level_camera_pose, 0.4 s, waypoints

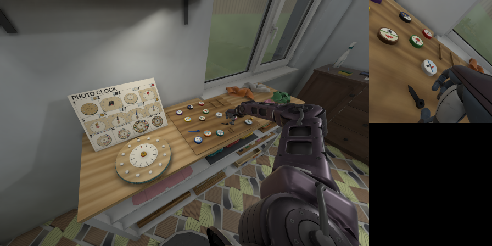R 279 520 586, 0 100 2, -17 -2 98, 21, tips 14 16 91, 13 63 92, 6 37 62, -8 33 55, -18 33 50. Base. Camera 556, 0 67 74, 100 0 0
R570630397500600502483498598021t500500500i500500500m500500500r500500500l500500500 B500500500

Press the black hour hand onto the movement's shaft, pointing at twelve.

R571630398500600503481497598021t499500500m500500499
